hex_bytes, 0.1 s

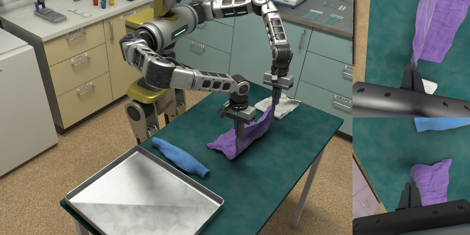R 244 853 998, 12 99 -5, -75 12 65, 2. L 424 844 1194, 3 99 -15, -76 12 63, 2. Base. Camera 1003, 0 62 79, 100 -1 0

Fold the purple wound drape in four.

8037BD87180B8017FFF917F97B387C80D8067FFF90800800800
